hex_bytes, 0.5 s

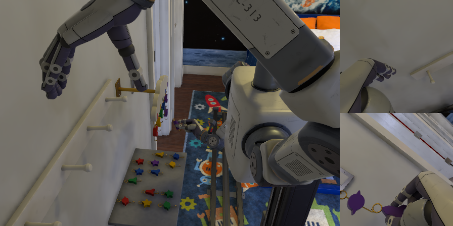R 41 885 1299, -99 -3 14, 14 0 99, 6, tips 15 31 125, 16 57 126, 6 45 63, -10 42 56, -22 42 51. L -101 199 395, 0 100 0, 100 0 -1, 96, tips 15 12 123, 21 -106 124, 4 -106 125, -13 -107 122, -28 -104 102. Base. Camera 1120, 0 53 85, 100 0 0

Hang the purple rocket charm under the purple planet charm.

7E981B9787AE81D853FFF800800800800800800800800800800800800800800800800800800800800800000800800800800800800800800800800800800800800800800800800
